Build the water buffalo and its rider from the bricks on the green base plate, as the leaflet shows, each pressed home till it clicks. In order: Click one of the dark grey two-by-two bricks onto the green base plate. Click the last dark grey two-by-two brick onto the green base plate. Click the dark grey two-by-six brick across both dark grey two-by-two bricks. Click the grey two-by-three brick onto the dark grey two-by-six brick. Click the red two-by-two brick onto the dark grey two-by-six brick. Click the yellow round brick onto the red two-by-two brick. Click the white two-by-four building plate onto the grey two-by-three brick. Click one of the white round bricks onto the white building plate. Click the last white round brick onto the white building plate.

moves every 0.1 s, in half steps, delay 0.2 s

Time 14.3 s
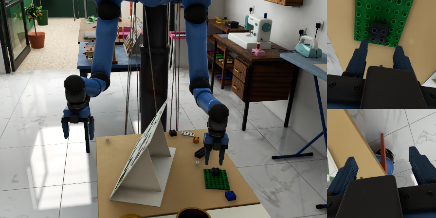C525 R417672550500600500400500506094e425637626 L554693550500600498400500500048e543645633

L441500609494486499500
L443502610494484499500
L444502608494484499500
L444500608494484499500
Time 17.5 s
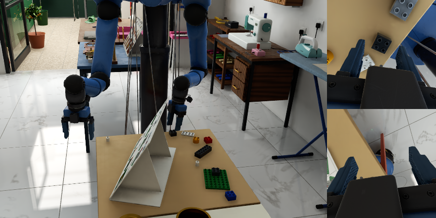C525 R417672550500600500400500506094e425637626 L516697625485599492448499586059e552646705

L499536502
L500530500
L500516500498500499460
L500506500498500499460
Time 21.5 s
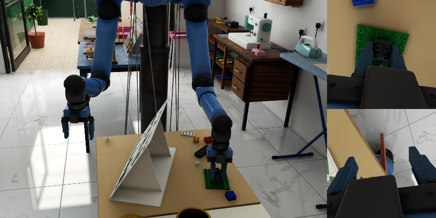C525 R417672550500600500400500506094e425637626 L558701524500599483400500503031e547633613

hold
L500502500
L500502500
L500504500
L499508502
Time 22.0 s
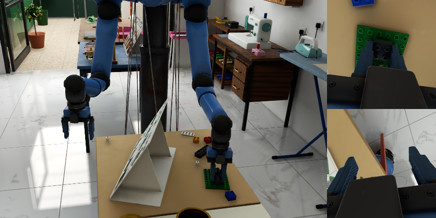C525 R417672550500600500400500506094e425637626 L558702524499599483400500503031e547632613

L499514502
L501520503
L501520503
hold
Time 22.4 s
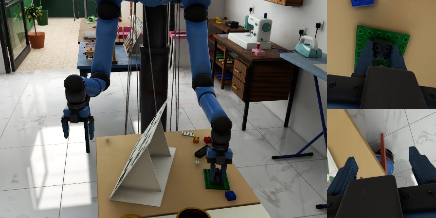C525 R417671551500600500400500506094e426637626 L558702524500598483400500503031e547632612

hold
L499508502
L499502502500500500517
L499500502
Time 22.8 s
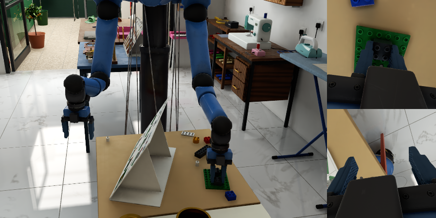C525 R416672551500600500400500506094e425638626 L558703524500598483400500503031e547632612

hold
hold
hold
hold
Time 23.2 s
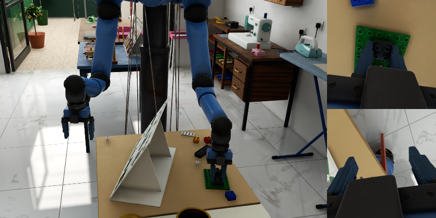C525 R417672550500600500400500506094e425638626 L558703524500598483400500503036e547633613

hold
hold
L502480501
L499462506502502501500
L493452541504512500500
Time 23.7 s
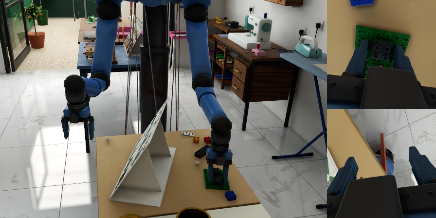C525 R417672550500600500400500506094e425637626 L558703524500598483400500503048e547633613

L488452578507524499511
L484470606509534500500
L482488621510542498500
L481498627512548497500
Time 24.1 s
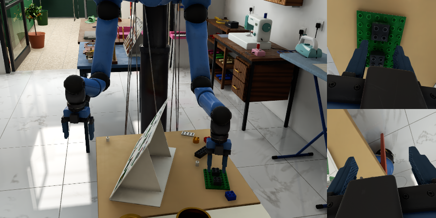C525 R417672550500600500400500506094e425637626 L556693536498599486401500516048e546641626

L480500625513548495500
L482502615511542496500
L485502605511536496500
L488502587508528497500
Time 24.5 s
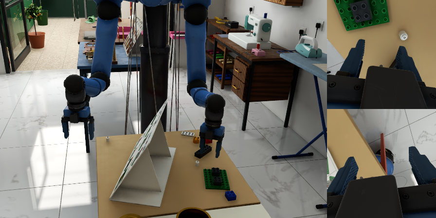C525 R417672550500600500400500506094e425637626 L552692560498600494411501545059e543649641

L492502568505518498500
L494502548503510497500
L497502527503506499500
L497502512
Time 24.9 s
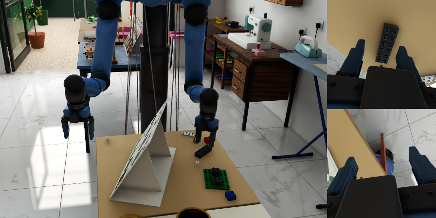C525 R417672550500600500400500506094e425637626 L550692579499600499422500563059e541653657

hold
L500500500
hold
L502502501
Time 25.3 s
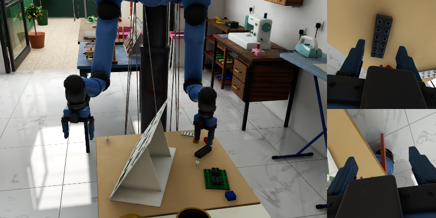C525 R417672550500600500400500506094e425637626 L549693583500600500424500565059e540653660

L502510501
L504522502
L504534502
L502542501
L502540501
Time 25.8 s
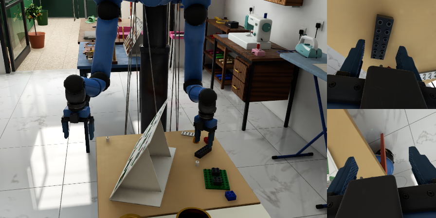C525 R417672550500600500400500506094e425637626 L550696583500600500424500565059e540653661

L501532503
L499518502
L500508500500500500460
L500504500500500500460
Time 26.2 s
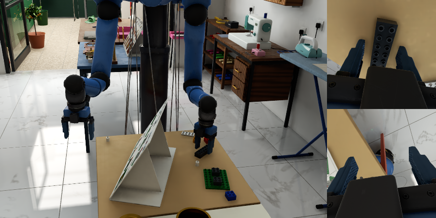C525 R417672550500600500400500506094e425637626 L550704583500600501424499565059e540653662

L500504500498500499460
hold
L500502500500500500500
L500500500500500500460
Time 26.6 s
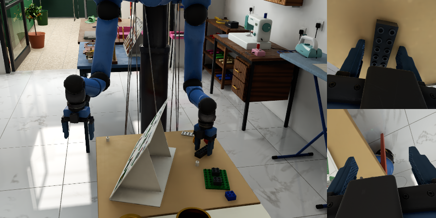C525 R417672550500600500400500506094e425637626 L550705583500600500424500565055e540653662

L500500500500500500467
hold
hold
hold
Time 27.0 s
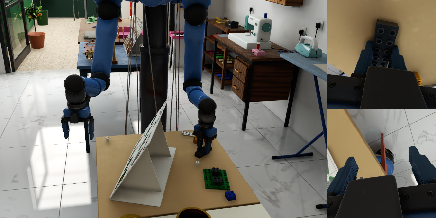C525 R417672550500600500400500506094e425637626 L550706583500600500424500565031e540653662

hold
L501484498500498500500
L502466490500496500500
L507454459500486500500
L512452424500472500500
L516460400502462501500
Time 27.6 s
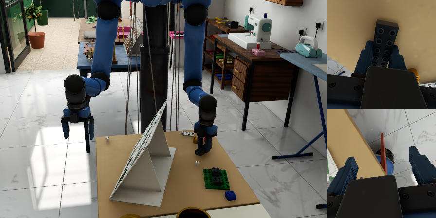C525 R417671551500600500400500506094e425637626 L551699579500600500420500561031e541653658

L518472390500456500500
L518478385500452500500
L519480388498454499500
L517486396498460499500
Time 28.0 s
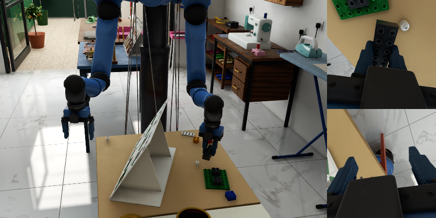C525 R417672550500600500400500506094e425637626 L554693558500600501407500536031e543648640

L514498408498466499500
L511514431498476499500
L507528455498486499500
L503530479
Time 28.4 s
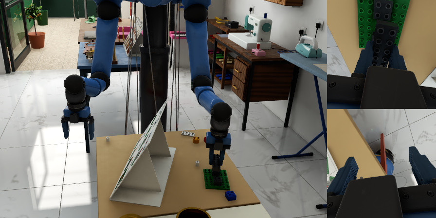C525 R417672550500600500400500506094e425637626 L558692535500600501400500506031e547633614

L500522496
L499510502
hold
hold
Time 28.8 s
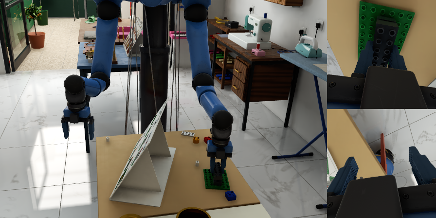C525 R417672550500600500400500506094e425637626 L558697532500600500400500503031e547631611

hold
L500502500500498500500
L500504500
hold
L500502500
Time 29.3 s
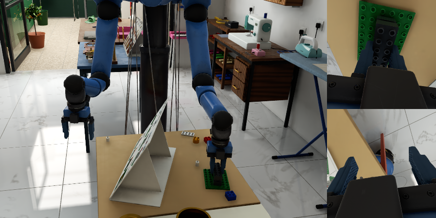C525 R417672550500600500400500506094e425637626 L558698532500600500400500503031e547631611

L500504500
L499508502
L501512503
L501520503
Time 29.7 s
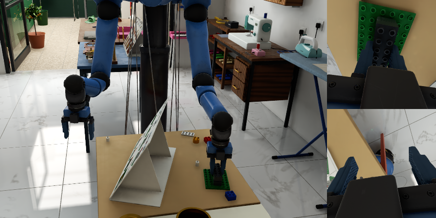C525 R417672550500600500400500506094e425637626 L558698532500600500400500503031e547631611

L501528503
L501534503
hold
hold
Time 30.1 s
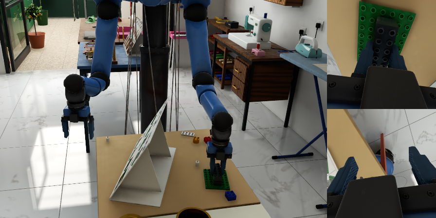C525 R416671551500600500400500506094e425637626 L558698532500600500400500502031e548630610

hold
hold
L501520503
L501508503
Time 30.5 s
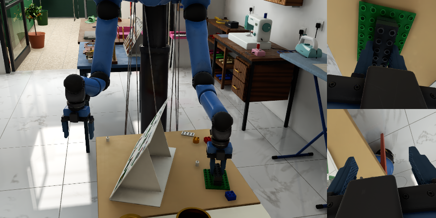C525 R416671551500600500400500506094e425637626 L558698532500600501400500502031e548630610

L500498500
L500492500
hold
L498494504
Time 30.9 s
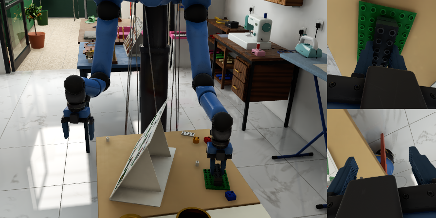C525 R417672550500600500400500506094e425638626 L558698532500600500400500503031e547631611

hold
hold
hold
hold
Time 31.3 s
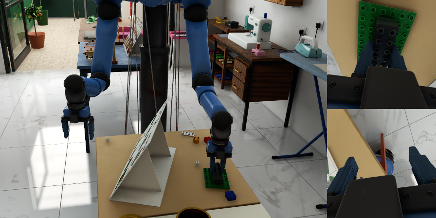C525 R417671550500600500400500506094e425637626 L558697533500600500400500503031e547631612

L500498500
hold
L501498498
hold
hold
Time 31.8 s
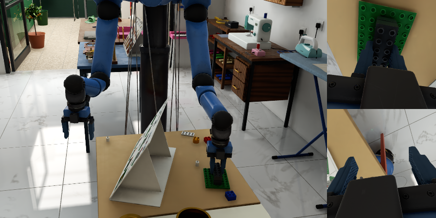C525 R417672550500600500400500506094e425637626 L558697533500600500400500503031e547631611

hold
L499502502
L499506502
L499510502
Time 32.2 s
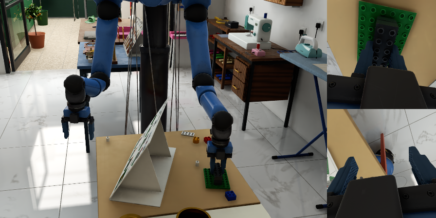C525 R417672550500600500400500506094e425637626 L558697532500600500400500503031e547631611

L500510500
L500512500
L500520500
L500526500
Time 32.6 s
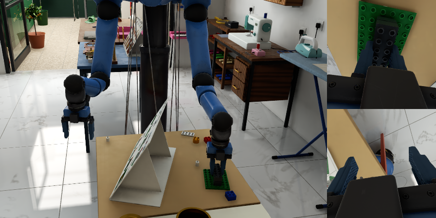C525 R416671551500600500400500506094e426637626 L558699532500600500400500503031e547630611

L500532500
L500532500
L500536500
hold
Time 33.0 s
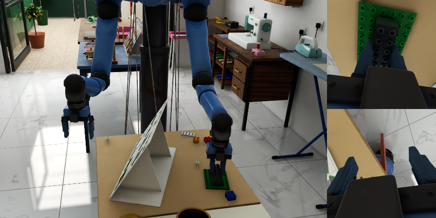C525 R416671551500600500400500506094e426637626 L558699532500600500400500503031e547630610

hold
L500518500
L500502500502500501517
L500500500
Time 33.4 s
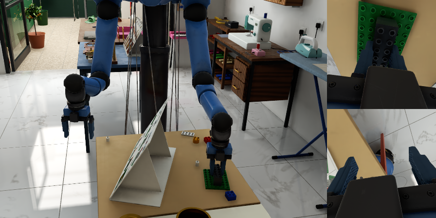C525 R416671551500600500400500506094e426637626 L558699532500600500400500503031e547630610

L499500502
hold
hold
hold
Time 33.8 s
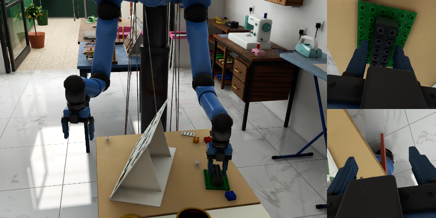C525 R417672550500600500400500506094e425638626 L558699532500600501400500503048e547631611

hold
L500500500
hold
hold
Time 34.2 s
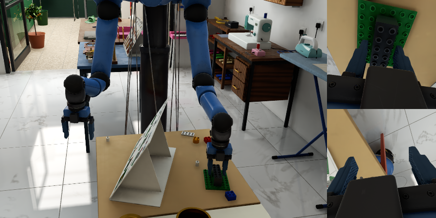C525 R417672550500600500400500506094e425637626 L558699532500600501400500503048e547631611

hold
hold
L500484500
L499466502498502499500
